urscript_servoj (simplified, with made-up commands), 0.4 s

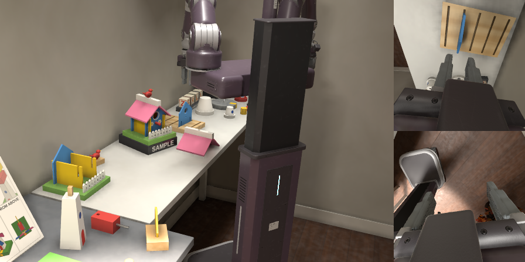R joints 62 11 24 125 0 19 -62, 192 -437 294, 1 -1 -100, 0 -100 1, 94. L joints -23 39 24 84 0 34 142, 460 22 227, -2 1 -100, 87 49 -1, 26. Torso joints 852. Base. Camera -1333 1049 734, 80 -49 -34, -51 -86 4
right: servoj([1.0833, 0.1977, 0.4112, 2.1806, 0.0019, 0.3395, -1.0858])
right: rq_move(0)
left: servoj([-0.3933, 0.6890, 0.4117, 1.4621, -0.0018, 0.5944, 2.4783])
left: rq_move(185)
set_torso([0.852])
set_base([0.000, 0.000, 0.0000])

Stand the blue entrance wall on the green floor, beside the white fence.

right: servoj([1.0849, 0.1980, 0.4112, 2.1805, 0.0028, 0.3401, -1.0884])
left: servoj([-0.3968, 0.8507, 0.4473, 1.3676, 0.0052, 0.4811, 2.4760])
set_base([0.000, 0.000, -0.0001])
